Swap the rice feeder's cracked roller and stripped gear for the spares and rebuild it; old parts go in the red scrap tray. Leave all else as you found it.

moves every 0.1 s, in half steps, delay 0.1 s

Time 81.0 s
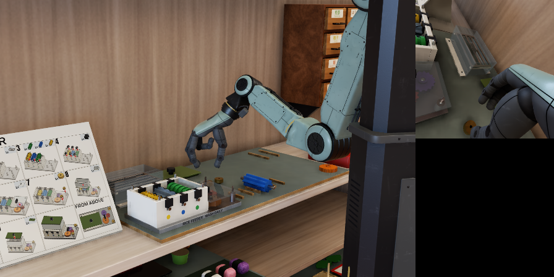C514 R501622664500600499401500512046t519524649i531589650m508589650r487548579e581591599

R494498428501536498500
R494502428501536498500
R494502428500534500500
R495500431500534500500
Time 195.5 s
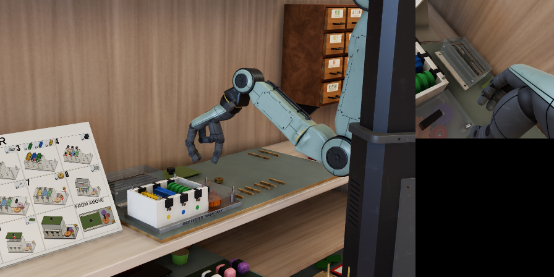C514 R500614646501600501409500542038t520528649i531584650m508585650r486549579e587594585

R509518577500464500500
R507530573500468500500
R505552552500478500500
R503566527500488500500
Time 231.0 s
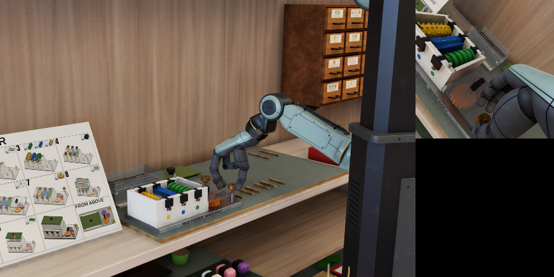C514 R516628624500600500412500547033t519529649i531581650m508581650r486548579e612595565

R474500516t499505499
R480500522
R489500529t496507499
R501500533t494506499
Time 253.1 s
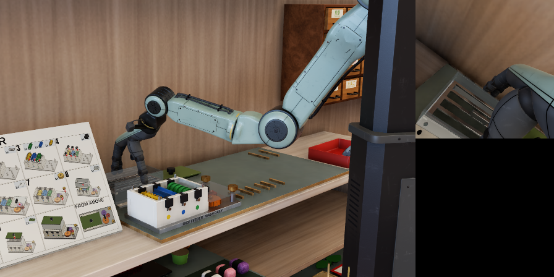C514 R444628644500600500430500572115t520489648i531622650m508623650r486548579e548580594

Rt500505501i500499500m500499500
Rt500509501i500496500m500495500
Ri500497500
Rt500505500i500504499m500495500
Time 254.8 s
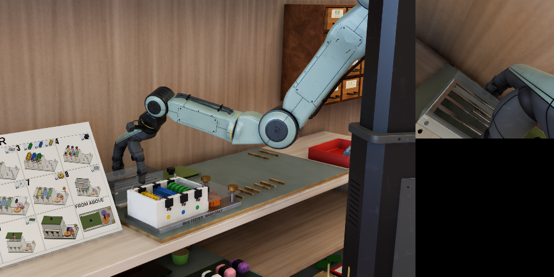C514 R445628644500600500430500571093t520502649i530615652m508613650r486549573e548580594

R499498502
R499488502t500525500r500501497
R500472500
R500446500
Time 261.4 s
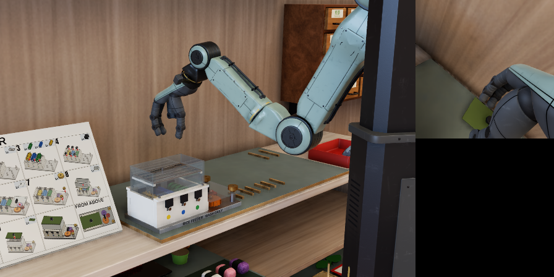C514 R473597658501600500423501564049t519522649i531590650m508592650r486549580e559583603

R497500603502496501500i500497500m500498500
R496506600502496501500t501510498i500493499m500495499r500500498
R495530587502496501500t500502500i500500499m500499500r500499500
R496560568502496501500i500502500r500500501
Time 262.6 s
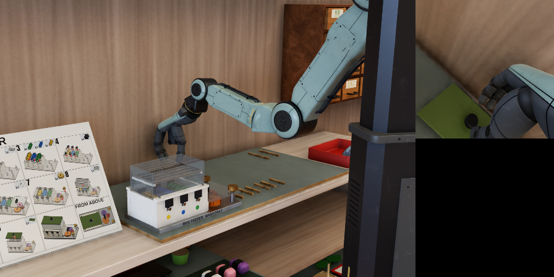C514 R472628688500600500420500560044t520525649i531588650m508588650r486548580e559579614

R500500497
hold
hold
hold
R500510500
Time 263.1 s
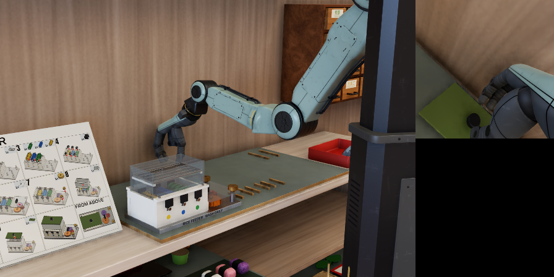C514 R472628688500600500420500560044t520525649i531588650m508588650r486548580e560579613

R500520500
R500530500
R500534500t500503500i500498500m500498500
R500526500t500506500i500495500m500495500
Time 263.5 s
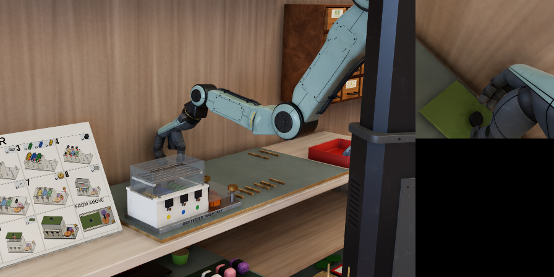C514 R472633688500600500420500560044t520525649i531588650m508588650r486548580e560579613

R500514500t500506500i500495500
Rt500505500i500495500m500495500
Rt500505500i500495500m500495500
Rt500505500i500495500m500495500
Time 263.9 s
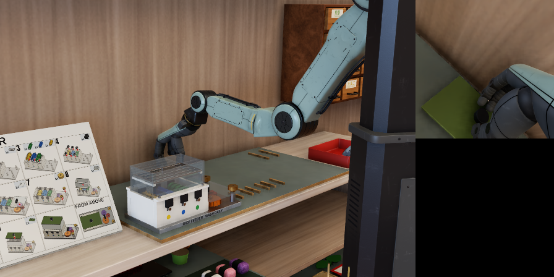C514 R472636688500600500420500560031t520532649i531581650m508582650r486548580e560579613

Rt500505500i500495500m500495500
Rt500500499i500495500m500495500
Ri500495500m500495500
Rt500498500i500499500m500498500
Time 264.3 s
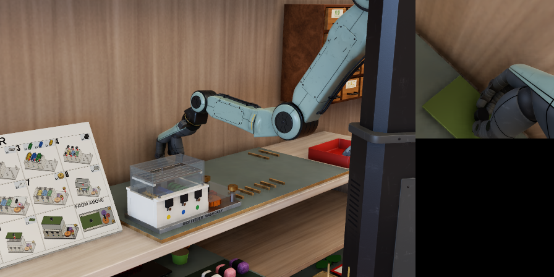C514 R472636688500600500420500560022t520534649i531576650m508576650r486548580e560579613

Rt500507499i500499499m500499499r500500499
Rt501513498i499497499m500498499r500500497
Rt501515497i499494498m499495498r500500496
Rt501512497i499493498m499494497
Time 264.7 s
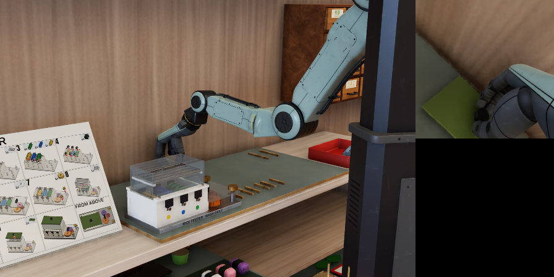C514 R472636688500600500420500560020t520536649i531575650m508575650r486548578e560579613

Rt501512497i499492498m500493497r500500497
R500498500r500500497
R500488500m500494498r500500497
R500474500r500501497
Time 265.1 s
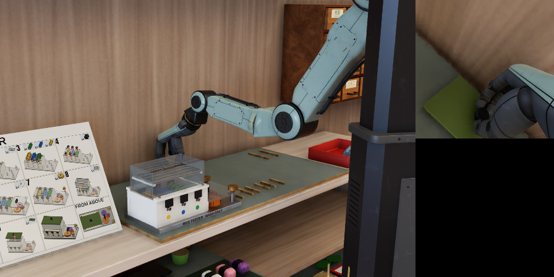C514 R472636688500600500420500560019t520537649i531574650m508574649r486548574e560579613

R500450500r500501497
R500428500500498500500
R500410500r500501497
R500400500
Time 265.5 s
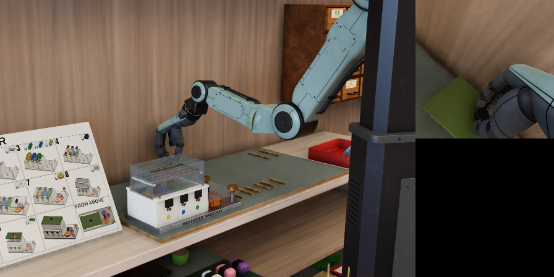C514 R472623688500600501419500559019t520537649i531574650m508574649r486549570e559579614

R498394499
R500398493r500502499
R500410468
R502430441
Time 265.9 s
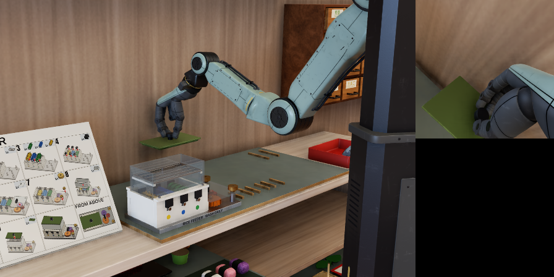C514 R472601687500600501419499559018t520537649i531574650m508574649r486551568e556576616

R504460417
R504484400498502499500
R503496395
R503500395
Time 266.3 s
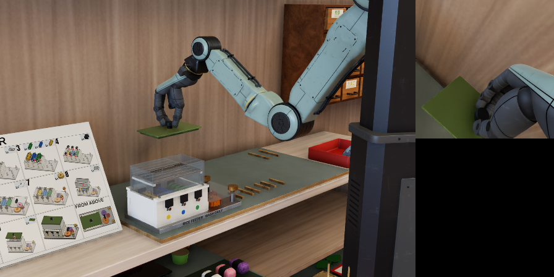C514 R472594670500600501420499560019t520537649i531574650m508574649r486552568e557580609

R505500396
R505500396500500497500
R506498394
R506498394
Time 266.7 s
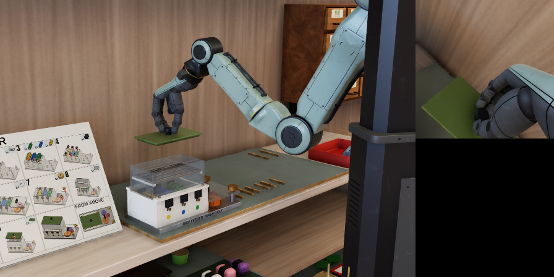C514 R473593648500600501420499560019t520537649i531574650m508574649r486552568e561586597

R503500395497500498500
R503500395
R505500396
R505500399
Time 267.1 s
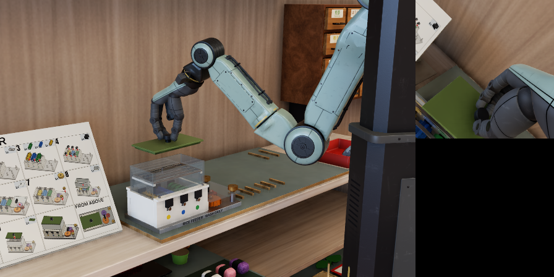C514 R474593624501600501420500560019t520537649i531574650m508574649r486552568e564589587

R504502407
R504508425
R503516453
R501520481498500499500
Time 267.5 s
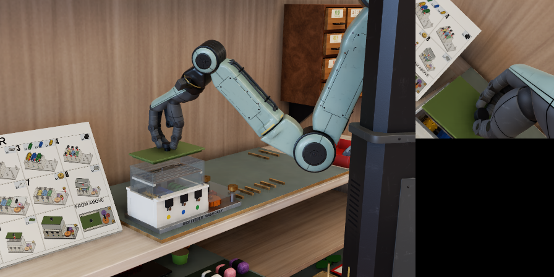C514 R475594604501600501420500560019t520537649i531574650m508574649r486552568e567591579

R501514496
hold
hold
R500500500500502500500
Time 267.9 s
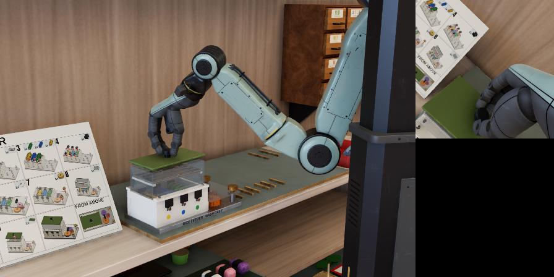C514 R475597602501600500420501560019t520537649i531574650m508574649r486552568e569591578

R503502500499502502500
R503506500
R500510500
R500510500
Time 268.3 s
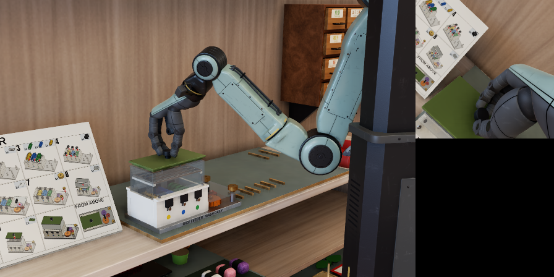C514 R476598602501600499421501561019t520537649i531574650m508574649r486552568e570592578

R500508500
hold
hold
Rt500513497m500495499
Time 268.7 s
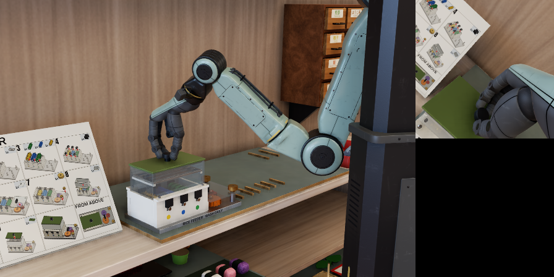C514 R475599602501600499421501561019t520537649i531574650m508574649r486552568e571592578

hold
Rt500510497i499494498m500496498
Rt500503499i500498499m500498499
Rt500499500i500501500m500500499
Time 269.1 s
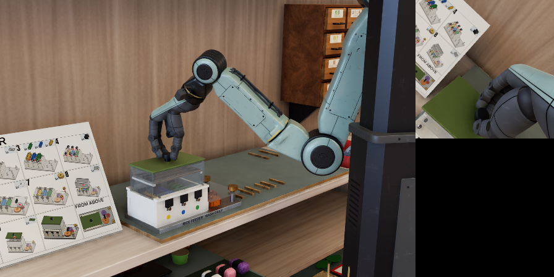C514 R475599602501600499421501561019t519536649i531574650m508574650r486552568e571592578

Rm500501500
Rt500499500i500501500m500501500
Ri500501500m500501500
Rt500497500i500503500m500503500
Rt500494500i500507500m500507500r500498503
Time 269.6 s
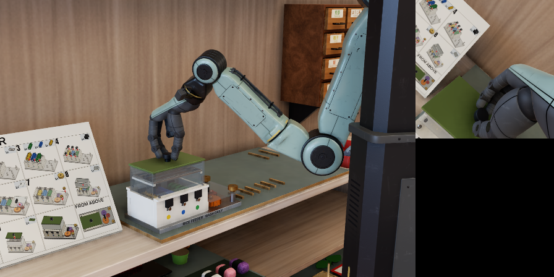C514 R476599602501600499421501561023t519534649i531577650m508576650r486552568e571592578

Rt500492500i500509500m500510500r500497507
Rt500493500i500508500m500509500r500497508
Rr500499507
Rr500500505
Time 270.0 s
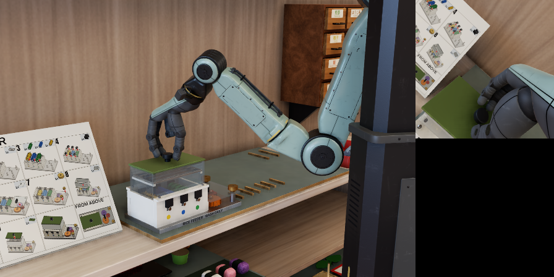C514 R475599602501600499421501561040t519527649i531585650m508586650r486549574e571592578

Rr500500503
hold
hold
Rr500500501
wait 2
R501492498
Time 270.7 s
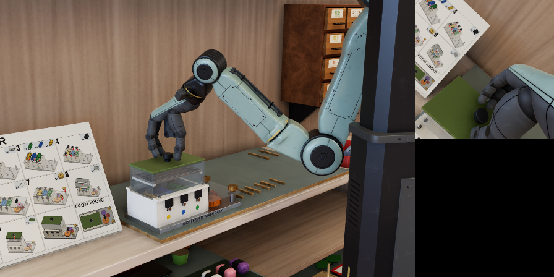C514 R476599602501600499421501561044t519525649i531587650m508588650r486549580e571592578

R503480500t500499500i500501500m500501500
R506468502t500496500i500505500m500504500
R513460506t500492500i500508500m500507500
R528466512m500507500
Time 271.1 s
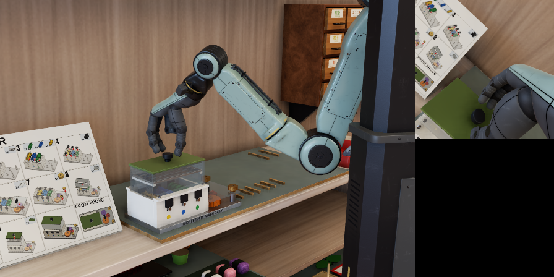C514 R476595602501600500421501561046t519524649i531589650m508589650r486549580e569591578

R545476519m500504500
R554484521
R551486518
R537492514
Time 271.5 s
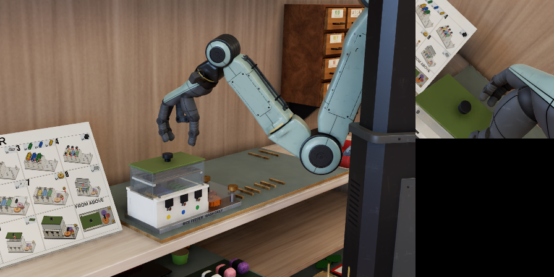C514 R486589606500600499421500561059t519517649i531595650m508596650r486549580e573592579

R522496510
R511498505
hold
hold
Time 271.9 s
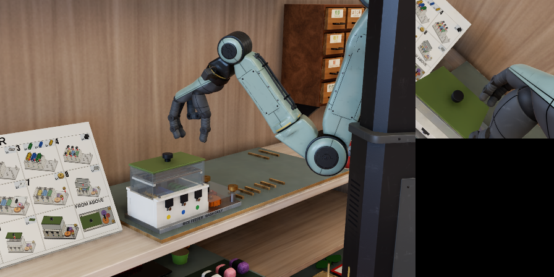C514 R491588608500600499421501561059t519517649i531595650m508596650r486549580e575593580

hold
hold
hold
hold
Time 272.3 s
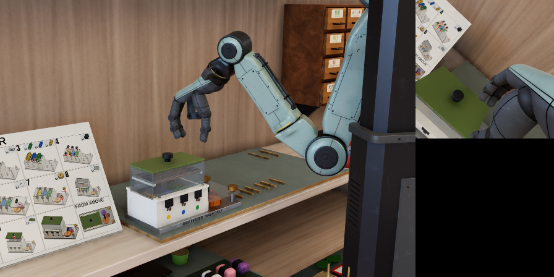C514 R491588608501600499421501561059t519517649i531595650m508596650r486549580e575593580

hold
hold
hold
hold
